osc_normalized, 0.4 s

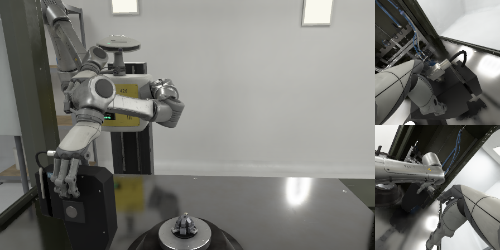R 592 42 326, 34 0 -94, 94 0 34, 104, tips 9 -10 133, 25 112 135, 7 113 135, -11 113 131. L 870 125 207, 0 1 -100, -99 16 0, 63, tips 12 -10 134, 25 -89 136, 6 -89 135, -11 -90 131. Camera 1444 426 516, -96 -5 -27, -5 100 -1

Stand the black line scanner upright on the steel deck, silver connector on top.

[0.000, 0.000, 0.000, 0.000, 0.000, 0.000, -1.00, 0.000, 0.000, 0.000, 0.000, 0.000, 0.000, 0.000, 0.000, 0.000, 0.000, 0.000, 0.000, -0.001, 0.000, 0.223, 0.000, 0.000, 0.000, -0.45, -0.009, 0.045, 0.000, 0.000, -0.051, 0.000, 0.000, -0.053, 0.000, -0.001, -0.055, 0.001]
